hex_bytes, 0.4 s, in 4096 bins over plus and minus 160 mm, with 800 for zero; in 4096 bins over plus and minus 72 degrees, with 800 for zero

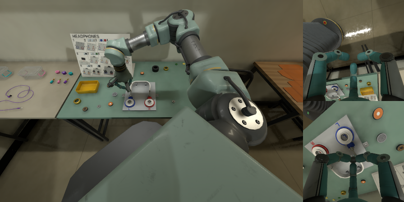R -153 477 423, 1 100 1, -50 0 87, 14, tips 0 -16 133, 12 7 133, -14 7 132. L -468 385 -97, 0 100 0, -96 0 -28, 22, tips 0 19 133, 17 -10 132, -17 -9 133. Base. Head -41 55. Camera 584, 0 82 57, 100 0 0

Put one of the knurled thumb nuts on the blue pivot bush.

7BB80E932809802685FEE8008008008008008008008008007FE7F37F7800800800D7B800800800800800800800800800800800800800800
